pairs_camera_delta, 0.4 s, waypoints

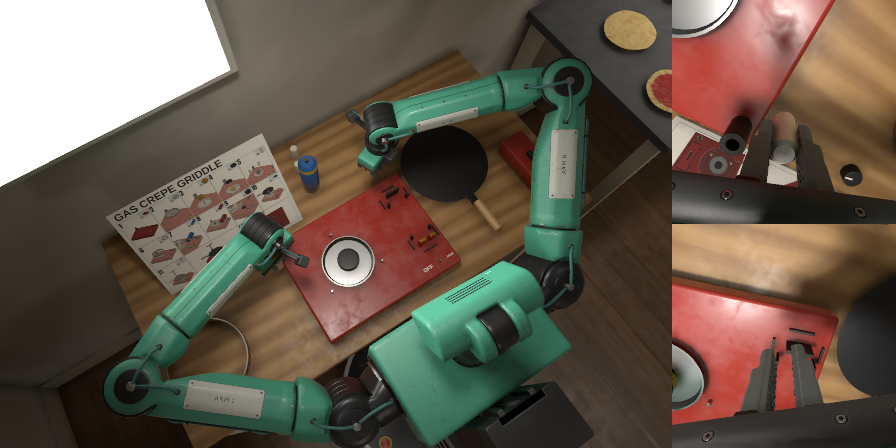R 105 -142 1219, 4 36 93, 59 -76 27, 15. L -147 95 1194, 4 36 93, -62 74 -26, 21. Base. Camera 1280, -4 -36 -93

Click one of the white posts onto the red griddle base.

R: position x=+0 y=-1 z=+0 rotation rx=+0.0 ry=-0.1 rz=+0.0 | L: position x=+101 y=-61 z=+26 rotation rx=+0.9 ry=+6.7 rz=+16.5 grip=-20 | base forward=+0 left=+0 turn_left=+0.0
